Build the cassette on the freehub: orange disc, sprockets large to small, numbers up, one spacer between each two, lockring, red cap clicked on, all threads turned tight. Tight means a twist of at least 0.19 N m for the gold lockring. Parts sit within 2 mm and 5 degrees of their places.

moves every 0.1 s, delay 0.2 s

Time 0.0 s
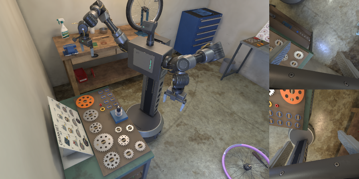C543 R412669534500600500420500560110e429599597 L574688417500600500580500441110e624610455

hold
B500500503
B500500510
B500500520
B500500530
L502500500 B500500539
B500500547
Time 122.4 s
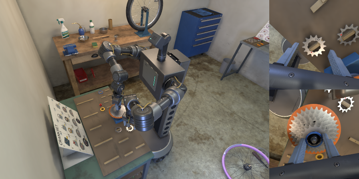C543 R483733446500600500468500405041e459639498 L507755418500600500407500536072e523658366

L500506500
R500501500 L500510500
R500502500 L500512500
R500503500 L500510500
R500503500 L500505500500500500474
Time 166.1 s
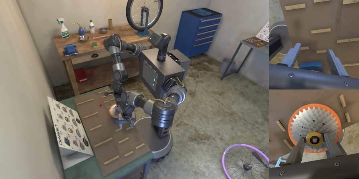C543 R483732446500600500472500596049e471624497 L501728398500600500402500481063e544639360

R500500499500500500490
R500500499500502500490
R500500499500512500490
R500500499500525500500
R500500499500540500500
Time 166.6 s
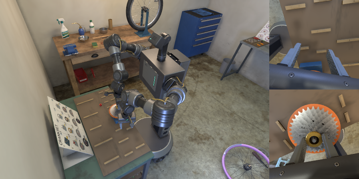C543 R483732446500600500474500596038e471624497 L501728398500600500402500481063e544639360

R500500499500552500500
R500500500500559500500
R500500500500560500500
R500500500500559500500e491510501
R500500500500559500500
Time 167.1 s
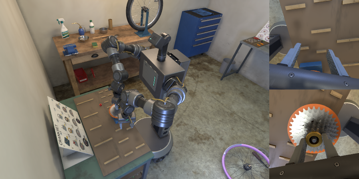C543 R483732446500600500551500586038e466628497 L501728398500600500402500481063e544639360

R500499500500559500500
R500499500500560500500
R500499500500560500500
R500499500500559500500e494510500
R500499500500559500500
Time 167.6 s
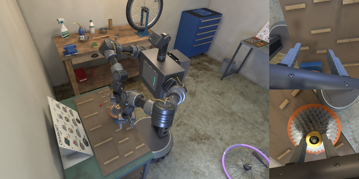C543 R483732446500600500600500499038e461634498 L501728398500600500402500481063e544639360

R500499500500559500500
R500499500500559500500
R500499500500559500500
R500499500500559500500e499503499
R500499500500560500500e502497499
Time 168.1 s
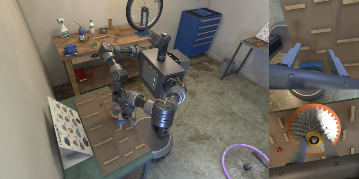C543 R483732446500600500549500413038e458641498 L501728398500600500402500481063e544639360

R500499500500559500500
R500499500500559500500e502497500
R500499499500560500500
R500499499500560500500e501501499
R500499499500559500500e501498500
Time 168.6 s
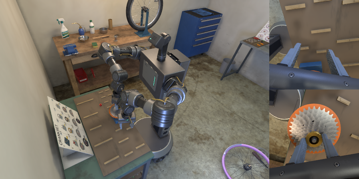C543 R483732446500600500450500414038e457642498 L501728398500600500402500481063e544639360

R500499499500559500500
R500499499500559500500e501499499
R500499499500558500500e501497500
R500499499500548500500
R500499499500535500500
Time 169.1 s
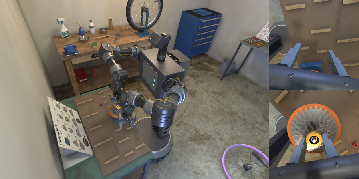C543 R483732446500600500400500500038e457642498 L501728398500600500402500481063e544639360

R500499499500520500500
hold
hold
hold
R500499499500499500511
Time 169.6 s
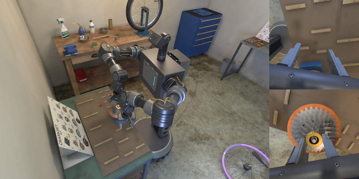C543 R483732446500600500409500542038e457643498 L501728398500600500402500481063e544639360

hold
R500500499
hold
R500500501500494500500
R500500501499483500500
R500500501500468500500e504491501
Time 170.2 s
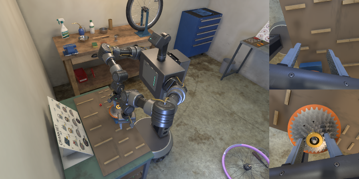C543 R483732446500600500409500541049e457643498 L501728398500600500402500481063e544639360

R500500500500453500500
R501500500500444500500
R501499500500441500500e507487500
R500500501500441500500
R500499500500440500500
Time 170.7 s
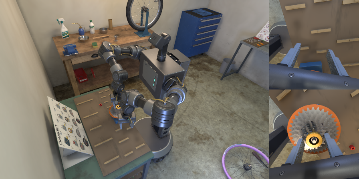C543 R483732446500600500404500471049e458640498 L501728398500600500402500481063e544639360

R500500500500440500500e508488499
R500500500500441500500
R500500500500442500500
R500499500500441500500e510487499
R500500501500440500500
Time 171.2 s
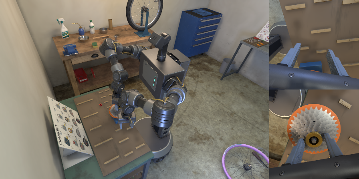C543 R483732446500600500477500403049e462633498 L501728398500600500402500481063e544639360

R500500501500441500500
R500500500500441500500e511488499
R500499500500440500500
R500499500500441500500
R500500500500440500500e503496500
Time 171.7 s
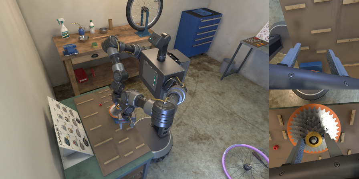C543 R483732446500600500572500431049e467628497 L501728398500600500402500481063e544639360

R500500500500441500500
R499500501500441499500e498501501
R500500500500441499500
R500500500500441500500e497502501
R500499500499441500500
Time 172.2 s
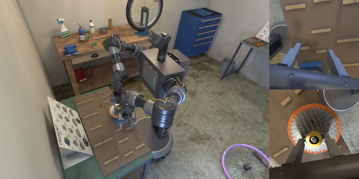C543 R483732446500600500596500528049e470625497 L501728398500600500402500481063e544639360

R500499500500441500500e497502501
R500500500500441500500
R500501500500441500500e498502500
R500500501500447500500
R500500501500458500500
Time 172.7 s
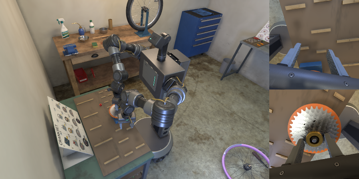C543 R483732446500600500534500594049e470625497 L501728398500600500402500481063e544639360

R500499500500473500500
R501500500500487500500
hold
R500500500
R499499500500501500460
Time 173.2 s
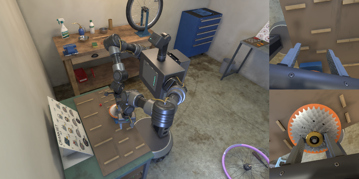C543 R483732446500600500471500596049e471624497 L501728398500600500402500481063e544639360

R500499500500501500460
R500500500500500500460
R500500500500500500460
hold
hold
